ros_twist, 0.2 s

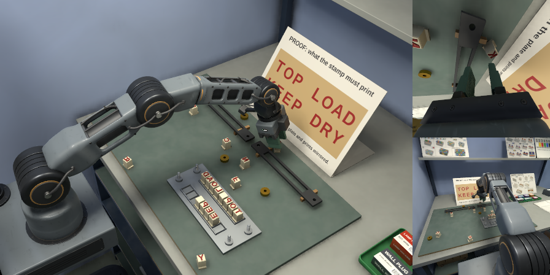R 720 -93 87, 24 -18 -95, 86 50 12, 30. Base. Camera -12 -851 1070, 39 62 -69, 84 -54 0

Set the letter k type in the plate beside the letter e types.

twist: {linear: {x: 0.109, y: 0.045, z: 0.001}, angular: {x: -0.39, y: 0.14, z: 1.24}}
gripper: {position: 0.030}
cmd_vel: {linear: {x: 0.000, y: 0.000}, angular: {z: 0.00}}
